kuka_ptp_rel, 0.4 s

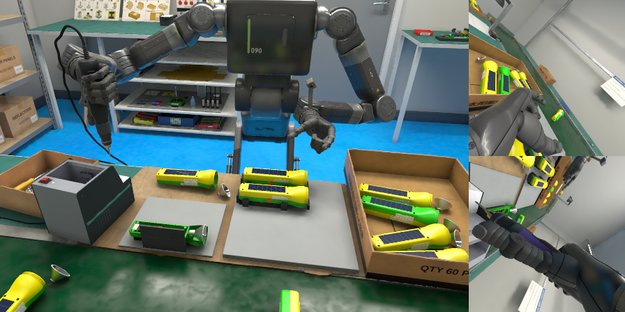R joints 25 60 -4 92 -60 45 34, 580 -385 1051, 99 9 -7, -9 99 -8, 13, tips 122 5 24, 20 34 84, 5 31 82, -13 28 80, -23 30 83. L joints 11 34 -54 127 123 70 -16, 444 115 915, 85 -52 -5, -52 -86 0, 55, tips 14 1 125, 15 -94 125, 6 -44 74, -10 -40 66, -21 -39 60. Torso joints 266. Camera 1252 2 1322, -86 -9 -50, -10 99 1

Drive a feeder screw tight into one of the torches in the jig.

R: GRIP(11.5)
L: GRIP(54.7)
